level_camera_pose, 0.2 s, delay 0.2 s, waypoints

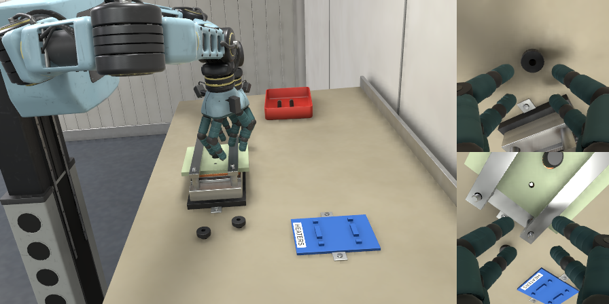R -41 404 889, 0 100 1, 78 -1 62, 37, tips 18 -26 131, 19 27 131, -19 27 131, -19 -26 131. L -28 483 1135, -1 100 0, 84 1 -54, 37, tips 19 27 131, 19 -27 131, -19 -26 131, -19 27 131. Base. Camera 530, -4 42 91, 100 9 0
R490601472500600501578499562037t500500500i500500500m500500500r500500500 L493621534499600500584501446037t500500500i500500500m500500500r500500500 B500500500

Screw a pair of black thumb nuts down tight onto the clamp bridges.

R484609449500600500495500600038i500501500r500500499 Lm500499500 B500501500
